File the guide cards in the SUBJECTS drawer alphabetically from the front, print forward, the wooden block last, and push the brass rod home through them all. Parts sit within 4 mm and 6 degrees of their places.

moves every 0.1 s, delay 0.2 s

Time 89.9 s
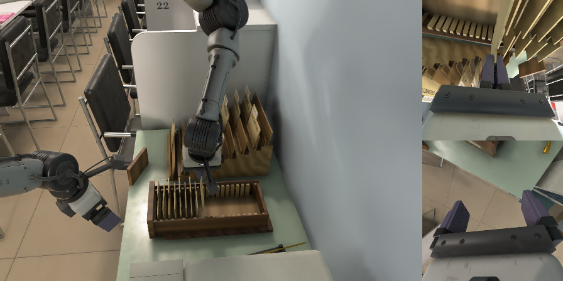C538 R439649375530592526565500424094e388560307 L495661417498595531400500491003e509567466

L499525500
L500518500500500500511
L501509500
hold
hold
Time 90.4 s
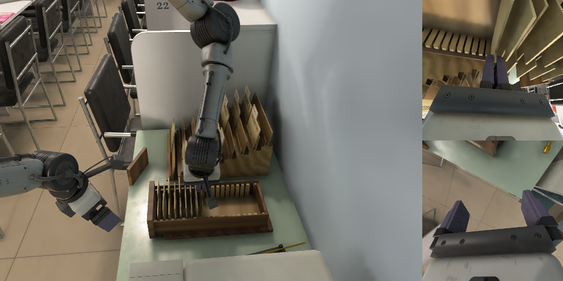C538 R439649375530592526565500424094e389560307 L495673417498595532400500491003e503573462

hold
hold
L500493500
L500484501
L503473505499500500500
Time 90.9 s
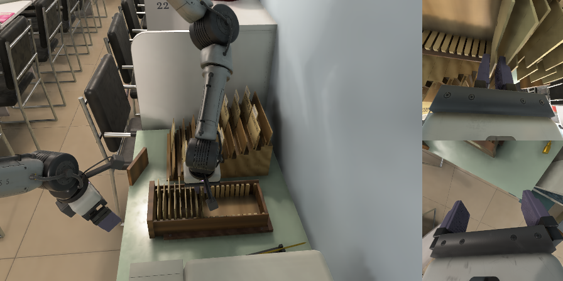C538 R439649375530592526565500424094e388560307 L495674417498595531400500491014e503573461

L506466512497500501500
L511469526494500503500e518470537
L515477538492499504500
L518482546490499505500
L518485547489499505500
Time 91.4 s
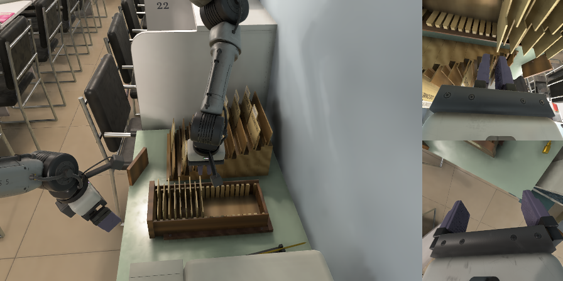C538 R439649375530592526565500424094e388560307 L498659425495597526400497492014e510564472

L519485546490499505500
L519486546490499505500
L518488544490499504500
L516491540491499503500
L510499528494499503500
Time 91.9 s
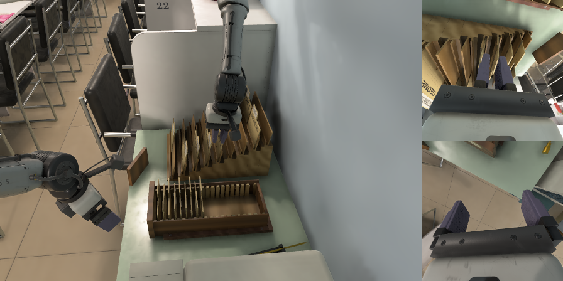C538 R439649375530592526565500424094e388560307 L509651449486599507401487491014e513545497

L505505516496500502500
L500506505
L500502502
hold
hold
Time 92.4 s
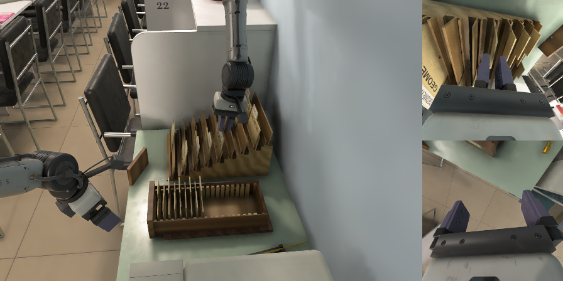C538 R439649375530592526565500424094e388560307 L512651460483598498402482492014e512537505

L498507499
L497515499
L496519499
L496517499
L498510499
hold
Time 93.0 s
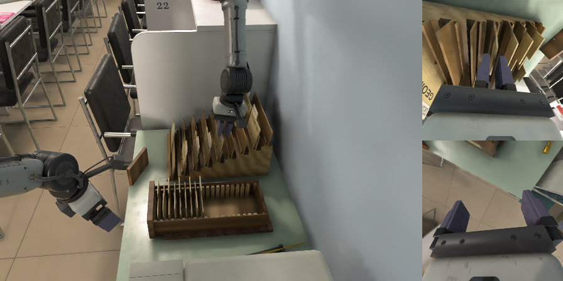C538 R439649375530592526565500424094e388560307 L512656460483598499402482492014e511541503

hold
L500500500500500500486
hold
hold
hold
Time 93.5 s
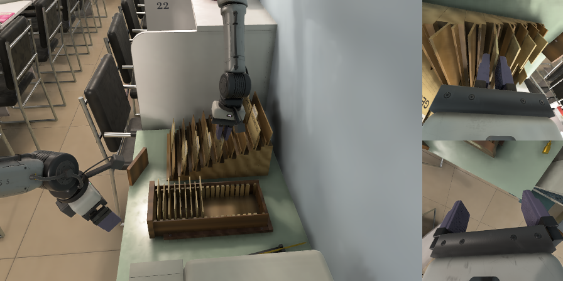C538 R439649375530592526565500424094e389560307 L511659459483598499402483492014e511544502

hold
hold
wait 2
L500492500
L501483499
L504469496
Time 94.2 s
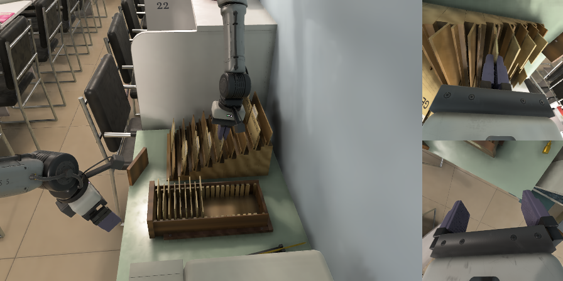C538 R439649375530592526565500424094e388560307 L511659459483598499402483492003e511544502

L506460489500500499500
L507466476501500498500
L506480461501500497500
L503493448500500496500e508516477
L500501444500500496500e508523470
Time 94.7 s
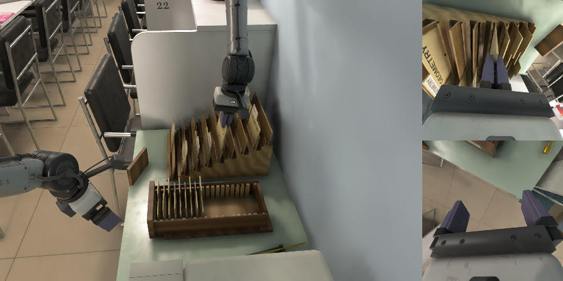C538 R439649376530592526565500424094e388560307 L513644455484599499402484492003e512534505

L495507445500500495500e506528466
L490510446501500495500
L484512448501500495500
L480515450500500495500
L477519456500500495500
